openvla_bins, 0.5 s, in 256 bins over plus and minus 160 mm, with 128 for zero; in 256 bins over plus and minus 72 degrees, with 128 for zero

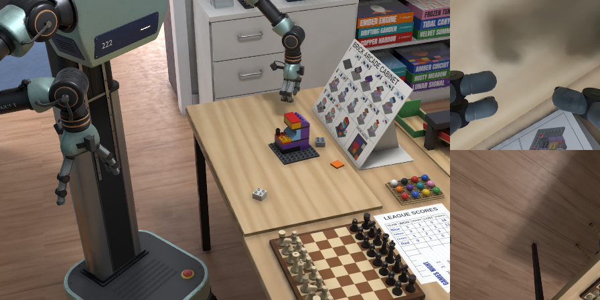R -309 73 1355, 3 84 54, 64 -44 64, 126, tips 0 -75 146, 12 74 147, -12 74 147. L 244 -190 2206, 3 84 54, 45 -49 74, 42, tips 0 30 130, 12 -29 131, -12 -29 131. Base. Camera 1107, -3 -84 -54

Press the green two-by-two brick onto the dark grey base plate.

128 128 128 128 128 128 255 128 128 128 128 128 128 128 128 128 126 101 190 127 103 112 85 128 128 128 128 128 128 128 128 128 128 128 128
